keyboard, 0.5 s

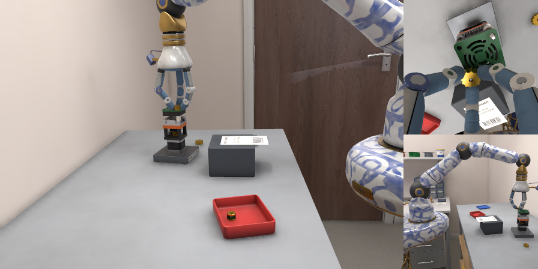R -70 162 922, 0 100 -1, 94 0 35, 19, tips 0 -17 146, 16 9 146, -14 11 146. Base. Camera 322, -1 26 97, 100 4 0

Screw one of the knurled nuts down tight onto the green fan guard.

> x15 thumb 0 -1 1 index 1 2 1 middle -1 1 1
